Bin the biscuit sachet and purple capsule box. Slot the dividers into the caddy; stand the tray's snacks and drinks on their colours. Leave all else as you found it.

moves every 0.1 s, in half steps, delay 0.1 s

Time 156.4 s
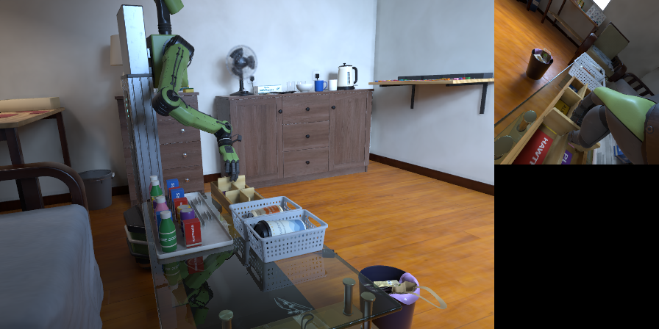C513 R479594593492599494536497407014t515532625i524561625m506561625r490540563e419511583

R499474502497496498500
R498474503499496494500
R495480506505496494500r500500501
R492488511509496491500
R491496513511498491500
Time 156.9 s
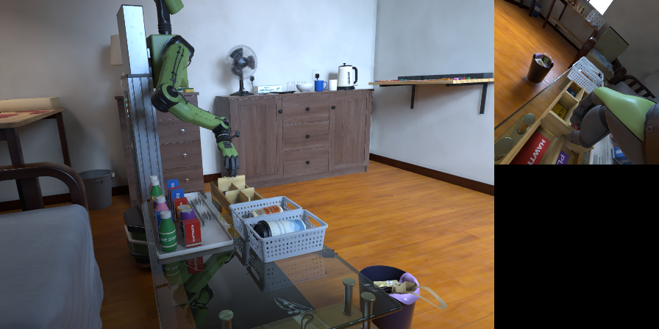C513 R479589594496600495539497408014t515532625i524561625m506562625r490540566e419505579

R495506511509500494500
R496516505507502498500
R498520503506502499500
R499522502504502501500
R500524500503502502500
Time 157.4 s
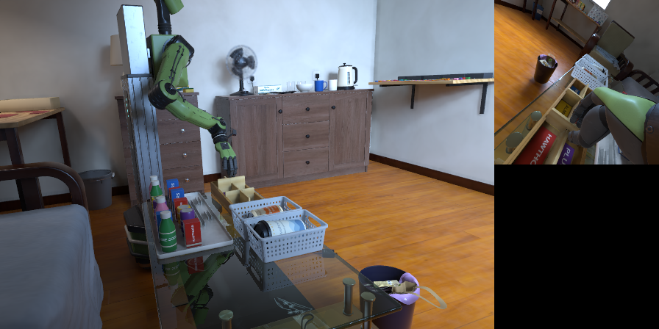C513 R477591596500600502539502408014t515532625i524561625m506561625r490540566e417505579

R500524500i500500501
R500524500502504501500
R500522500502504501500i500500501
R500514500
hold
